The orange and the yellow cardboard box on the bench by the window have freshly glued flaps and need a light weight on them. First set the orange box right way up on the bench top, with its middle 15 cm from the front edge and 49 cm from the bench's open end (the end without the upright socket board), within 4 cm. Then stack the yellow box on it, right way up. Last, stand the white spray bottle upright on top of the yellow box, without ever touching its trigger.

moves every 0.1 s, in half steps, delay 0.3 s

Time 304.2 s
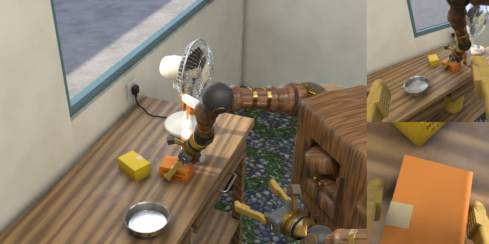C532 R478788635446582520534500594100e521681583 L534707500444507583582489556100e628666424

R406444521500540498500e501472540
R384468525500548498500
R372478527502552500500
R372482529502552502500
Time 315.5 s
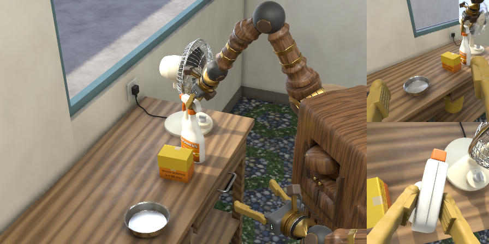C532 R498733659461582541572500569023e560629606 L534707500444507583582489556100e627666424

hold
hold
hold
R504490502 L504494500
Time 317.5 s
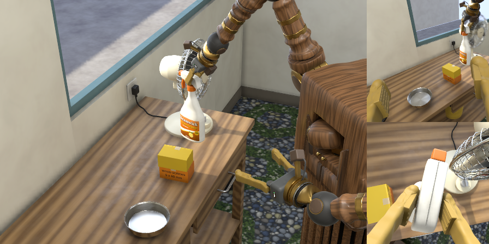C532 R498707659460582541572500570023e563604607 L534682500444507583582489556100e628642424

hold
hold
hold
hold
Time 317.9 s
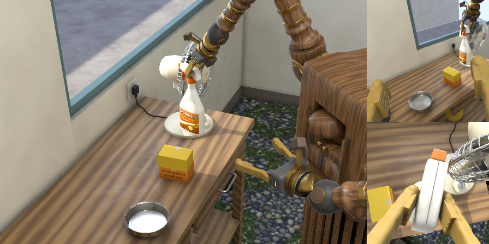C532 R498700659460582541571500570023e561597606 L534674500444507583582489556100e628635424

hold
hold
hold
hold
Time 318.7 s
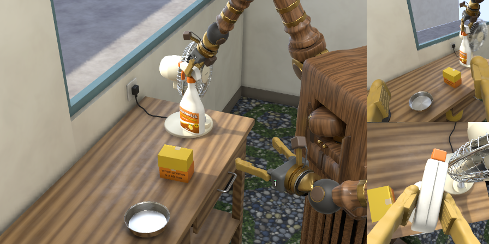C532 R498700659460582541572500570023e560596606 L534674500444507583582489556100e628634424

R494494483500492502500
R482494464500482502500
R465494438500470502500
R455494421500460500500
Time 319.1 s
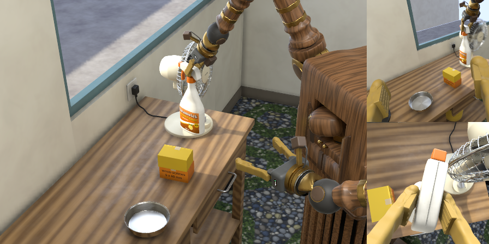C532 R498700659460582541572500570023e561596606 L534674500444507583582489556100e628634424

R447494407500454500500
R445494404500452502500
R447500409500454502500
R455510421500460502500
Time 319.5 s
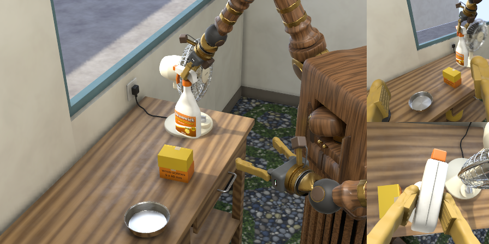C532 R492700652455582536562500578023e561596605 L534674500444507583582489556100e628634424

R469522443500472500500
R486532467500482500500
R496530486
R504524496
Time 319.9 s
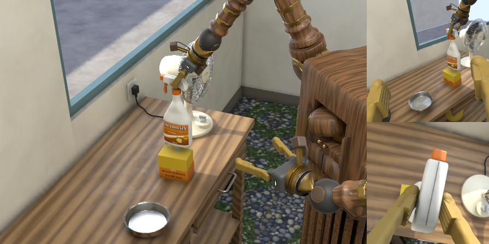C532 R483700637448582524541500591023e560596605 L534674500444507583582489556100e628634424

R506514499
hold
hold
hold
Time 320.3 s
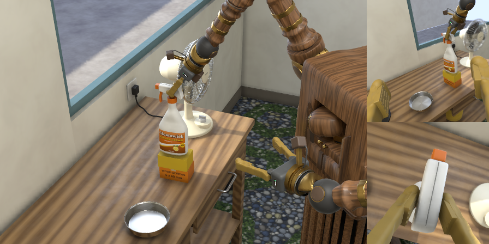C532 R481706633446582519534500594023e555600601 L534674500444507583582489556100e628634424

R506500501500500500540
R504498502500500500540
R506496501500500500540
R504494502500500500533
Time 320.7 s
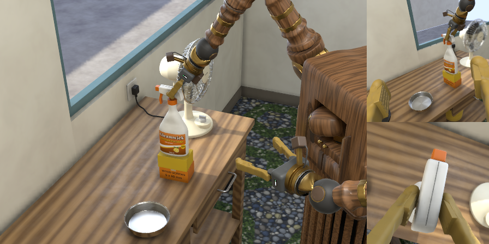C532 R481707633446582519534500594023e554600600 L534674500444507583582489556100e628634424

R504476502
R504454502
R504424502
R504406502
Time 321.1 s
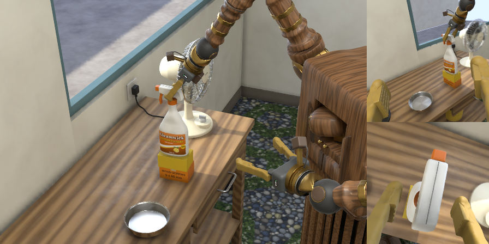C532 R481706633446582519534500594063e554600600 L534674500444507583582489556100e628634424

R504406504
R504422502
R504450502
hold
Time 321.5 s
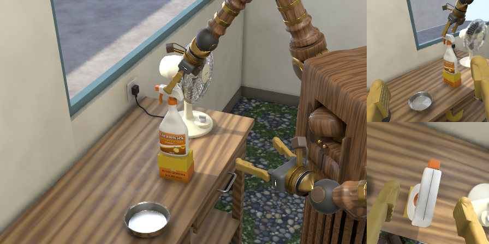C532 R481697633446582519534500594070e564594610 L534674500445507583582489556100e628634424

hold
hold
R502486502
R502486502
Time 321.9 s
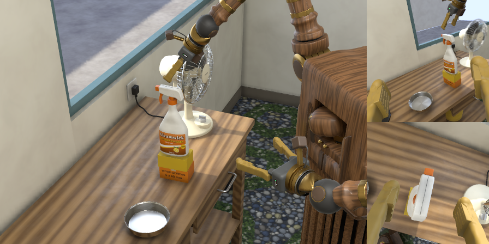C532 R481688633447583519534500594070e572592621 L534674500445507583582489556100e628634424

hold
hold
hold
hold
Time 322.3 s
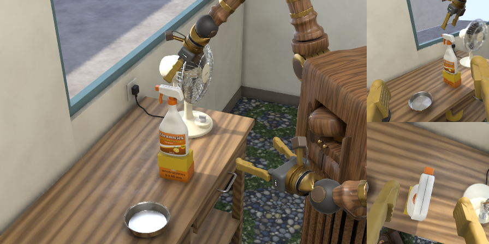C532 R481688633447583519534499594070e572592621 L534674500444507583582489556100e628634424

hold
hold
hold
hold
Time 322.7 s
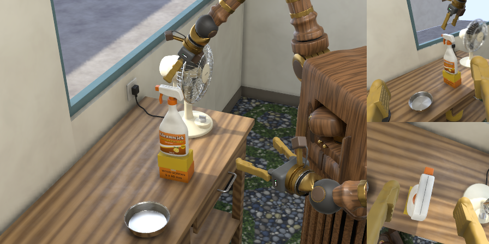C532 R481688633447583519534499594070e572592621 L534674500444507583582489556100e628634424

hold
hold
hold
hold
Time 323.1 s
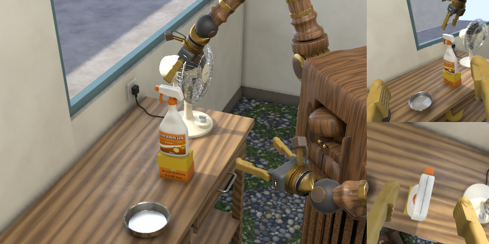C532 R481688633447583519534499594070e572592621 L534674500444507583582489556100e628634424

hold
hold
hold
hold
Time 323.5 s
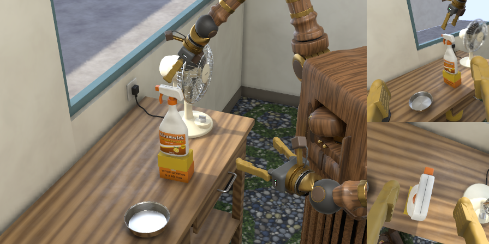C532 R481688633447583519534499594070e572592621 L534674500444507583582489556100e628634424

done
